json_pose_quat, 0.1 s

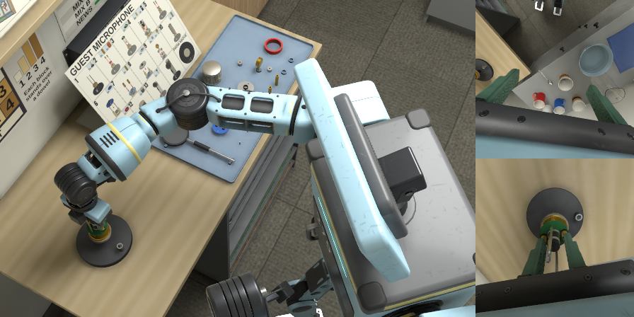R 592 -279 139, 1 0 -100, -71 70 -1, 30. L 333 145 454, 0 0 -100, 0 100 0, 110. Base. Camera 388 360 1464, -12 -48 -87, -97 24 1
{"right": {"position": [0.592, -0.279, 0.139], "rotation": [0.005, -0.387, 0.922, -0.005], "gripper": 0.030}, "left": {"position": [0.333, 0.145, 0.454], "rotation": [0.001, 0.000, 1.000, -0.001], "gripper": 0.110}, "base": [0.000, 0.000, 0.000]}

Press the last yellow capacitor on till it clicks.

{"right": {"position": [0.592, -0.280, 0.122], "rotation": [-0.001, -0.388, 0.922, -0.003], "gripper": 0.029}, "left": {"position": [0.336, 0.144, 0.454], "rotation": [0.000, 0.000, 1.000, -0.001]}}
